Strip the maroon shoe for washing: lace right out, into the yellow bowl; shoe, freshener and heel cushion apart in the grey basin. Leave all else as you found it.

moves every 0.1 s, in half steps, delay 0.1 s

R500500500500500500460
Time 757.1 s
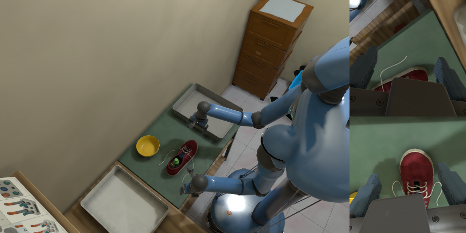C556 R526841455486599496586510450094e612796444 L514840356486598512401487490094e599805352

R504500498502496501460 L503500508500504500500
R510500498503490503460 L506500521503508500500
R520500496506482505500 L510500538504512498500
R529500494509474508460 L514500554504518498500
R533500492511470509460 L517498563505522497500
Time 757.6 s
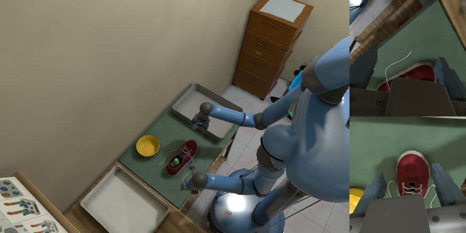C556 R530841454482598499591516463061e618799443 L516840365488598515401488500094e600805351

R535502491511470509460 L517498563507524498500
R535502491511468509469 L514500563507524498500
R533502492511468509500 L514502563505522497500
R535502493512468508500 L514500563505522497500
R533502492512470508500 L514498563507522498500
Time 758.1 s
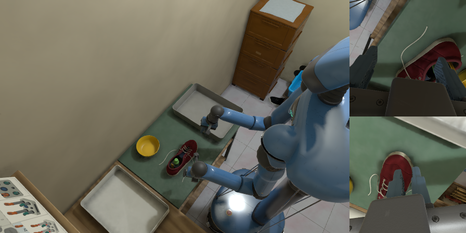C556 R540841451474596502596527494016e633804440 L520840382495597522403490521094e597805349

R533502492512470508500 L515500561507522498500
R533502492512468508500 L515500561507522495500
R533502492513468509500 L514500563507522495500
R533502492513470509500 L514500563505522497500
R533504492512470508500 L515500561505522497500
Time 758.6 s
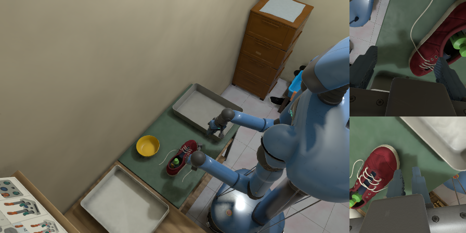C556 R549842449464593505591533526016e648806438 L524840400503596527409491541094e592806349

R535502493513470509500 L514498563507522498500
R535502493513470509500 L516498564508524497500
R535502491515470508500 L516500564507524495500
R532502491515470508500 L515500561504522495500
R533502492515470508500 L515500561505522497500
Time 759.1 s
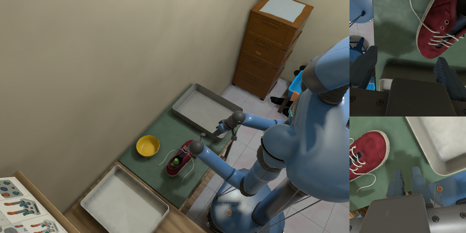C556 R559842447456589506576534556016e663805436 L529841417513594530420492560094e584806354

R529502494512474508500 L514500554505518497500
R520500496509482505500 L508500542504514498500
R511500496506490502500 L506498524503510497500
R504500498502496501500
L500500500
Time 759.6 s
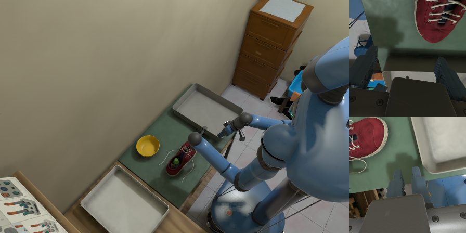C556 R564843446451587505565532569016e671804436 L531840427519593531428492569094e579805358

hold
L500500500
B503504502
B510514507
B519527513
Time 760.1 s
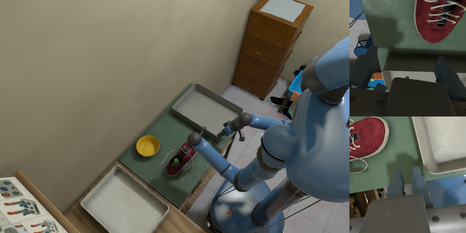C556 R562842445451587504564533569016e668804435 L529840426518593531427491568094e576805357

B527537517
B530542519
B529541519
B524534516
B516522511
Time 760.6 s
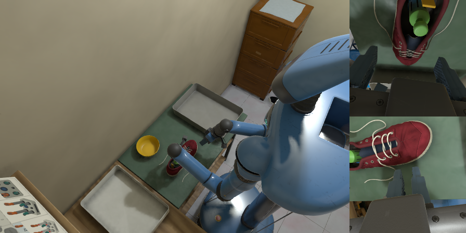C556 R530843431452588501560532574016e639804429 L498841409517593533422492563094e553805345

B506509505
hold
hold
hold
hold
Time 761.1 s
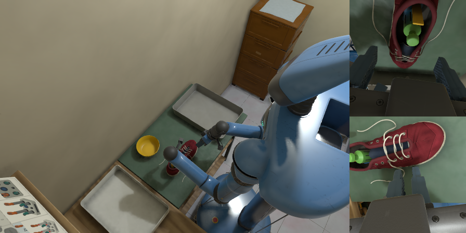C556 R530843430451587501559533574016e637804428 L499840408516593533422491562094e552805344

hold
hold
hold
hold
hold
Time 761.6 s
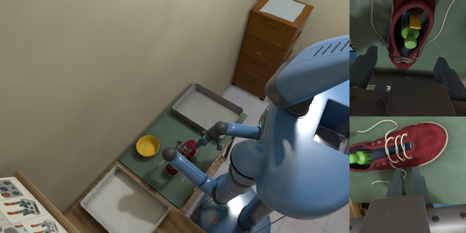C556 R528843429451587501559532574016e636804428 L497841408516593533422492562094e551805343

R494510500 L504510504
R484526498 L504526507
R476546498 L510546513
R470560498 L514560520
R469558499 L514564523
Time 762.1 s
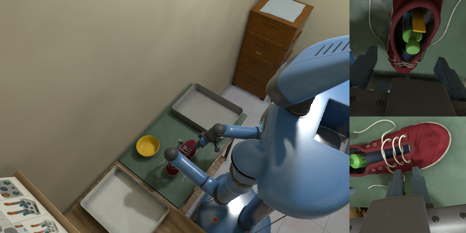C556 R524852429451587501559532574016e633804428 L500850411517593533422492562094e553805343

R473550501 L512560521
R482534501 L507544516
R489520500 L504528510
R494510500 L501514504
hold
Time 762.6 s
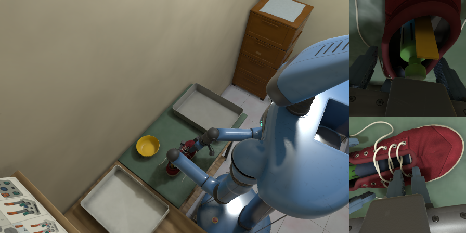C556 R519860429450587501559533574016e628805428 L502861415516593533422492562094e553805343

hold
hold
hold
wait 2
L497500500
hold
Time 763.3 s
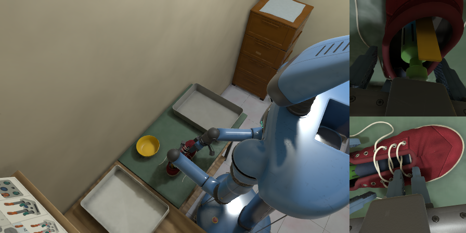C556 R519860429450587501558533574016e628805428 L502861415516593533422492562094e553805343

hold
L497500500
hold
R499506499499500499484 L497500500500500500471
hold
L499500501
hold
R499506499501500499500 L500500500500500500500
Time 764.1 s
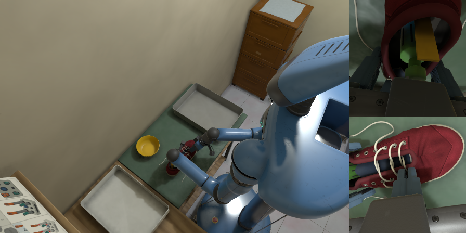C556 R519860429450587500558533574001e628805428 L501861415516593533422491562074e552805343

hold
R501502499
R507494499
R513476499 L500500500500500500494
R516456499
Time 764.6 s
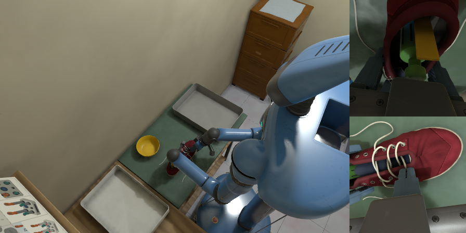C556 R520859429451587501559533574001e630805428 L501861415516593533422491562069e553805343

R514444500
R508438500
R503446500
R500462500
R500478500
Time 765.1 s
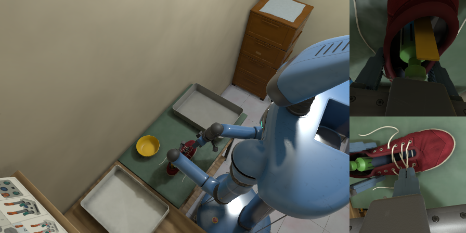C556 R522845429451587501559533574001e631805428 L501861415516593533422491562069e553805343

R500490500
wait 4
L501500501
hold
hold
R499484501497496503500
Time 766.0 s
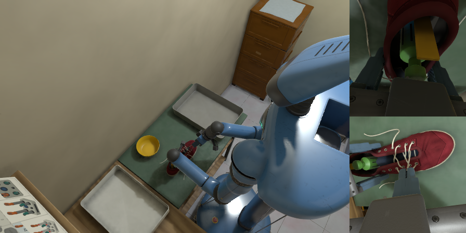C556 R522843429451587501559533574001e630805428 L501861415515593533422491562068e553805343

R497464503494494506500
R493438507490490513500
R489414508485486520500
R488398511484486521500
R486392511483484519500
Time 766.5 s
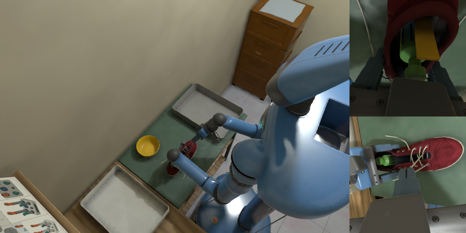C556 R520824431441579486546548575001e629805426 L501861415516593533422491562068e553805343

R484390510483484519500
R484390510484484521500
R486392508485486520500
R487392507484486518500
R487392507486488517500
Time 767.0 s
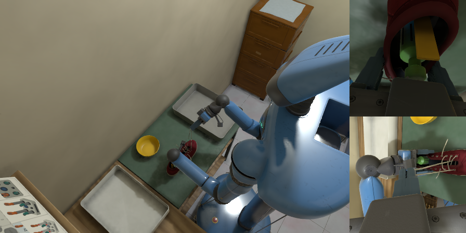C556 R516794433431564465524565572001e615806429 L501861415516593533422491562068e553805343

R487392507487488515500
R486392505488488514500
R486394503488490514500
R486394503490490513500
R484394504490490513500
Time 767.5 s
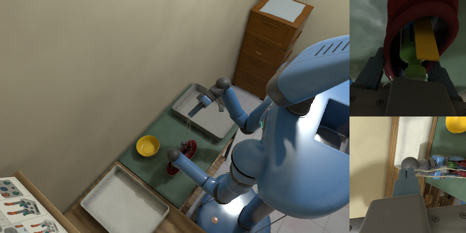C556 R513764435428550452508575566001e594802442 L501861415516593533422491562068e553805343

R477396502491492511500
R469398502493496510500
R456402503496498510500
R442412503498502510500
R428426503504508507500
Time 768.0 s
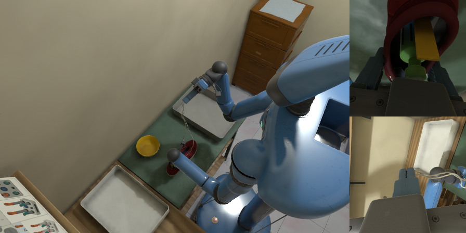C556 R502737436425540447498579562001e570788454 L501861415515593533422491562068e553805343

R414440503507512504500
R402458502511516503500
R397476502516520502500
R394490502517524500500
R392502504517526497500
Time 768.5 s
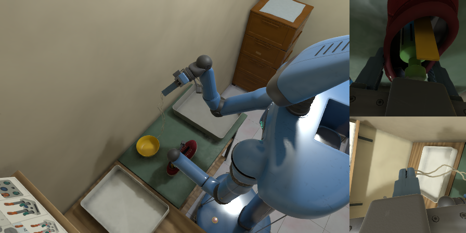C556 R475726437418544464507571570001e552775449 L501861415515593533422491562068e553805343

R397508505518526496500
R407512504518524496500
R431510503514518497500
R458508502508512500500
R480506502
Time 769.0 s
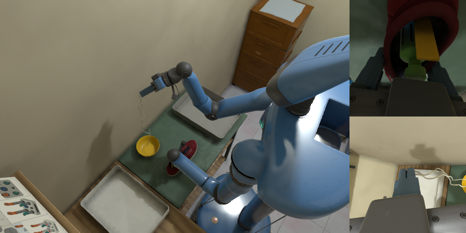C556 R453728437415550485522561576001e544768440 L501861415516593533422491562068e553805343

hold
hold
hold
R500500500
R500500500501500499500
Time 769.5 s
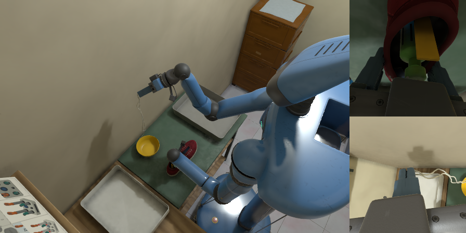C556 R453728437414549486523561576001e544768439 L501861415516593533422491562068e553805343

hold
hold
hold
hold
hold
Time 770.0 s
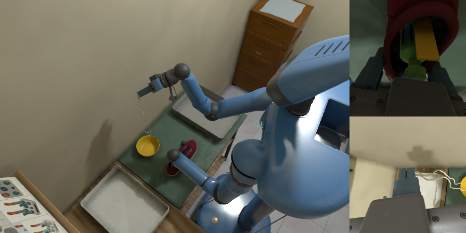C556 R453728437415550486523560577001e544767439 L501861415516593533422491562068e553805343

hold
hold
hold
hold
hold
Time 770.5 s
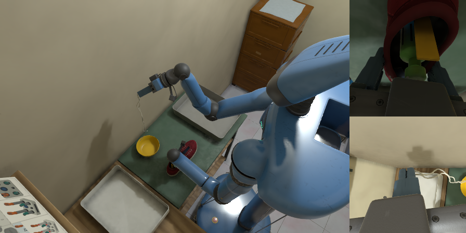C556 R453728437415550486523560577001e544767439 L501861415516593533422491562068e553805343

hold
hold
hold
hold
hold
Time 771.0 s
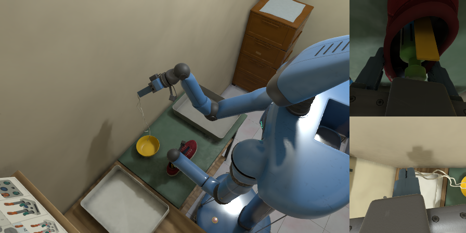C556 R453728437415550486523560577001e544767439 L501861415516593533422491562068e553805343

hold
hold
hold
hold
hold
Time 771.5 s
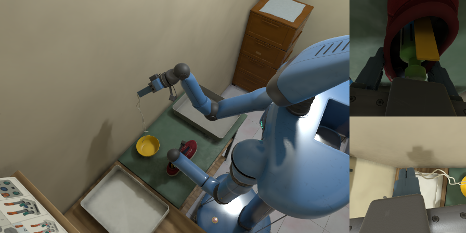C556 R453728437415550486523560577001e544767439 L501861415516593533422491562068e553805343

hold
hold
hold
hold
hold
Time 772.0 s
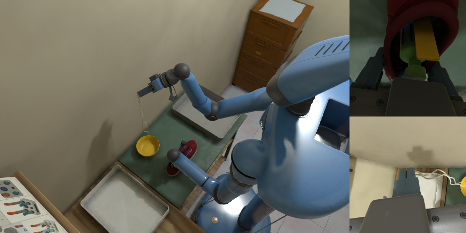C556 R453728437415550486523560577001e544767439 L501861415516593533422491562068e553805343

hold
hold
R500512500500502497500 L500500500500500500525
R500532500500502494500
R499558499502502490500
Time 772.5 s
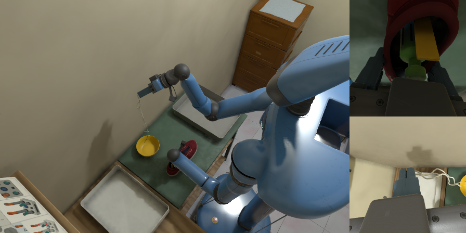C556 R453732437416552487525560576001e545769439 L501861415516593533422491562068e553805343

R499580499504504487500
R501596499505506485500
R501602499503506483500 L501498499
R500602500503506483500 L500486497
R500602500506506483500 L497468494
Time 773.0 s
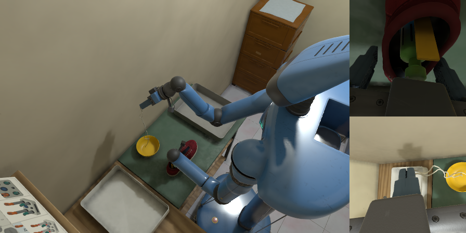C556 R452758437424564493537552577001e552778435 L501860415516593533422491562093e553805343

R501602499506506483500 L496444490
R501602499503504483500 L493428484
R501602501503504483500 L486422471497498503500
R501602501503504483500 L478428457494496506500
R501602499502504484500 L469452436493494510500
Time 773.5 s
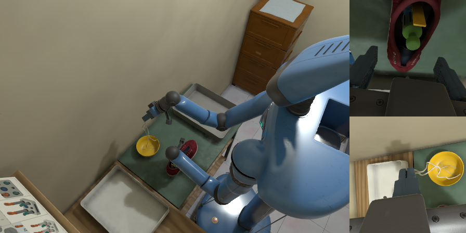C556 R453787437435576499548542577001e559784433 L498841408513594532421490561093e553805343

R500602497503504486500 L461474419491492514500
R501602499503504486500 L455490407488492517500
R500602500502502487500 L452498404487490518500
R500602500500502489500 L452500404485490520500
R501602501500502489500 L452500404485490520500
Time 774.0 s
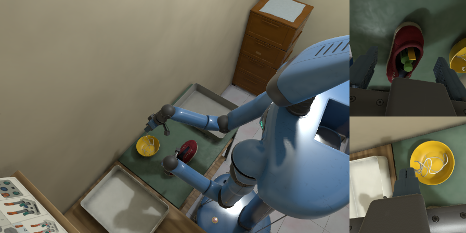C556 R452816437446584502555534576001e562787432 L486837383495597522418483555093e558806338

R501602501500500489500 L452500404485490520500
R500602500500500489500 L452500404487490521500
R500600500500500492500 L451500403487490521500
R501600499500500492500 L451500403487490518500
R501596499499500490500 L454500409487490518500
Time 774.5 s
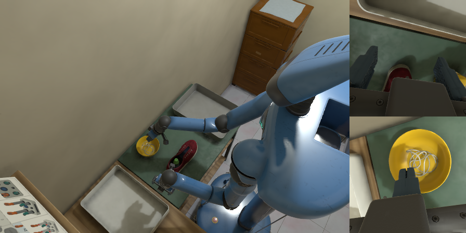C556 R452845437454589502559528576001e559784432 L472837357476597510417474550093e561806337

R500586500500500492500 L458500416487492518500
R501564501500500494500 L470502437490494513500
R503540500499500496500 L480502461494496508500
R503518500 L490500481
L497500494499498501500
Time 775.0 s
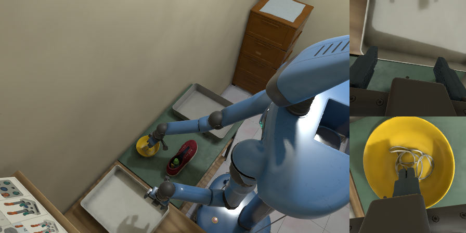C556 R452861437459591502560525576001e550776432 L465837342466594502418469548093e561806338

hold
hold
R500500500500500500537
hold
hold
hold
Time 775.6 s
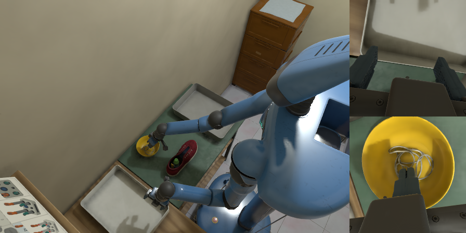C556 R453861437459591502560525576004e550776432 L465837342466594501417469547093e561806338

hold
hold
hold
hold
R500496500
R503486500
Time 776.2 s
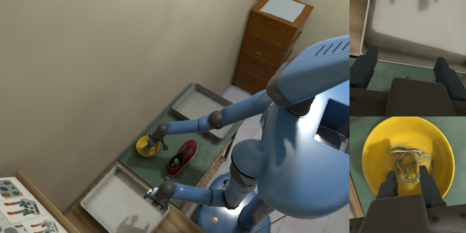C556 R453860437459591502560525576038e551777432 L465837342466594501417469547093e561806338

R504472499
R510448499
R519428493501498499500
R536426482506494497500 L503498500
R553434468510490496500
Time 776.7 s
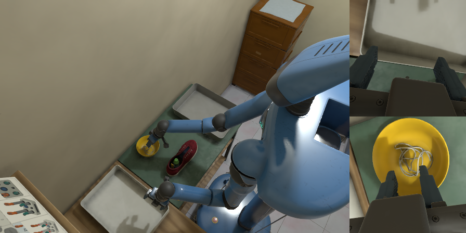C556 R456847436460591502559524577038e561786431 L465837342466594501417469547093e561806338

R569456453513486493500
R577478445514482492500
R580492442516480490500
R580498442516482490500
R580502442516484490500
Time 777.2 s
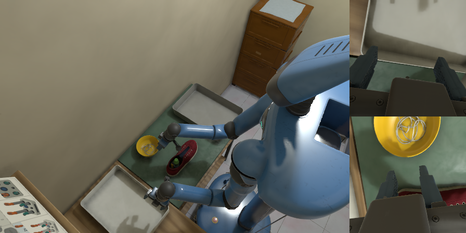C556 R476839423465593508548510587038e577796424 L465837342466594501417469547093e561806338

R580504442513486493500
R576508443509490495500
R569512450504494496500
R549512464
R529510478
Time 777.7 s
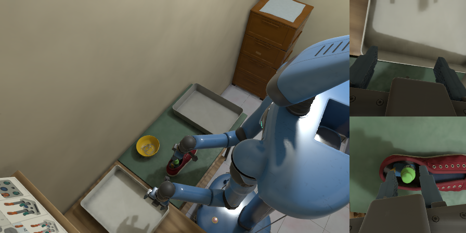C556 R496840408468594514540500592038e591802421 L465837342466594501417469547093e561806338

R513504490
hold
R500500500
hold
R500502500
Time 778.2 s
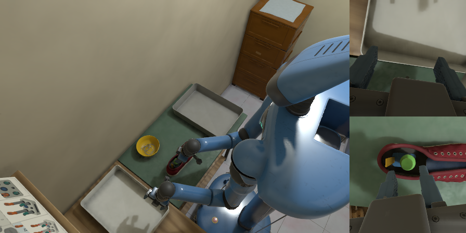C556 R499841406468594513540500592038e592802421 L465837342466594501417469547093e561806338

R496510501
R493522504
R489536505
R486546505
R487540504
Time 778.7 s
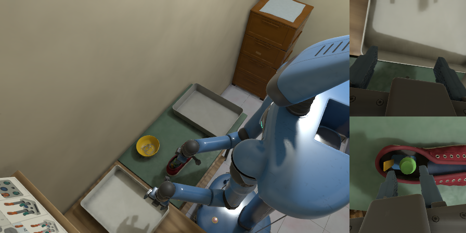C556 R497848407468594513540500592038e591802421 L465837342466594501417469547093e561806338

R491526503
R496512501
hold
hold
hold
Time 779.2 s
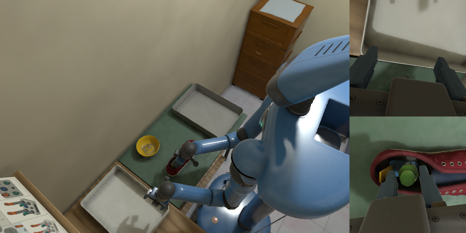C556 R495853408468594513540500592038e591801421 L465837342466594501417469547093e561806338

hold
R500500500500500500462
hold
hold
hold
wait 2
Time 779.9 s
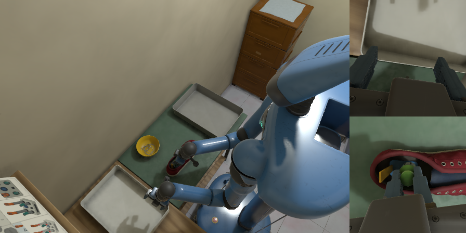C556 R495853408468594513540500592020e591801421 L465837342466594501417469547093e561806338

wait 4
R499498499
hold
hold
hold
R501484501
R501464501
R500438500
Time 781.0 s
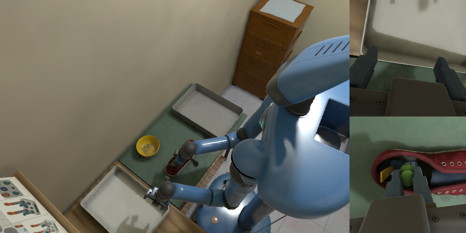C556 R495850408468594513540500592020e590801421 L465837342466594501417469547093e561806338

R503414503
R514408517
R529420536501502499500
R548456562501504499500
R562490579500506500500
